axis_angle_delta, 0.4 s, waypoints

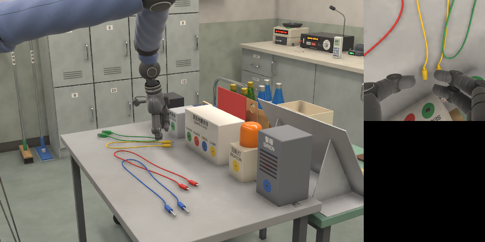R 743 -93 60, 18 9 -98, 56 81 18, 31, tips 0 -28 159, 15 26 160, -15 26 160. Camera 86 -1568 620, 43 85 -30, 89 -46 -2

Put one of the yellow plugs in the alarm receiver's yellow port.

position: 0.0 0.1 -0.6; rotation: -0.26 0.13 0.96 0.7; gripper: 3.1; thumb: 0.0 0.1 0.0; index: 0.0 0.0 0.1; middle: 0.0 0.0 0.1
